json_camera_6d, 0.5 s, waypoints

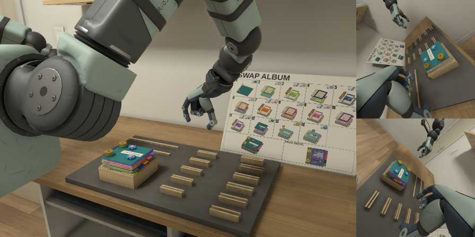R 52 14 764, 2 94 33, -67 -24 70, 41, tips 13 3 98, 13 76 98, 5 37 62, -9 34 55. L -273 -6 948, 3 94 33, -99 0 11, 40, tips 13 -3 97, 13 -75 98, 5 -36 62, -8 -34 56. Base. Camera 470, -3 -94 -33
{"right": {"position": [0.052, 0.014, 0.764], "rotation": [-0.742, 0.236, -0.627, -0.670, -0.238, 0.703], "gripper": 0.041, "thumb": [0.013, 0.003, 0.098], "index": [0.013, 0.076, 0.098], "middle": [0.005, 0.037, 0.062], "ring": [-0.009, 0.034, 0.055]}, "left": {"position": [-0.273, -0.006, 0.948], "rotation": [-0.103, 0.330, -0.938, -0.994, -0.001, 0.109], "gripper": 0.040, "thumb": [0.013, -0.003, 0.097], "index": [0.013, -0.075, 0.098], "middle": [0.005, -0.036, 0.062], "ring": [-0.008, -0.034, 0.056]}, "base": [0.000, 0.000, 0.000]}

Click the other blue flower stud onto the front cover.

{"done": true}
